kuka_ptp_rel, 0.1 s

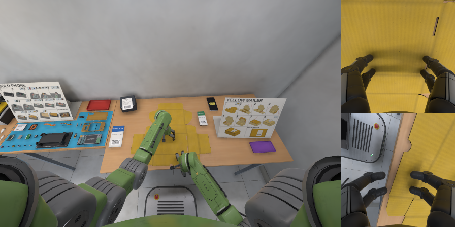R joints -31 -39 31 94 151 89 165, 303 -75 3, 19 7 -98, 92 34 20, 47, tips 18 -32 131, 18 32 131, -18 32 131, -18 -31 130. L joints -21 8 17 64 35 -108 -35, 484 42 16, 1 0 -100, 1 100 0, 108, tips 18 62 147, 18 -62 146, -18 -62 146, -18 62 147. Torso joints 802. Base. Head 0 55. Camera 98 0 858, 58 0 -82, 0 -100 0

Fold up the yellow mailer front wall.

R: PTP_REL {A1 0.00, A2 0.09, A3 -0.02, A4 -0.10, A5 0.01, A6 -0.02, A7 0.01}
R: GRIP(47.5)
L: GRIP(107.8)
